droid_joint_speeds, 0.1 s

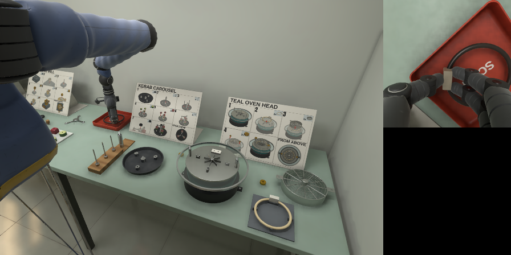R joints 84 -3 -114 72 -65 2 120, 767 191 48, 0 0 -100, 70 71 0, 10, tips 0 -16 176, 15 16 178, -15 16 178. Torso joints 913. Base. Camera -155 -699 725, 79 31 -53, 37 -93 0

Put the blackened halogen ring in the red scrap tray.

[-0.03, -0.01, -0.01, -0.03, 0.01, -0.01, -0.02, 1.00, 0.000, 0.000, 0.000, 0.000, 0.000, 0.000, 0.000, 0.000, 0.000, 0.000, 0.000, 0.000, 0.00]
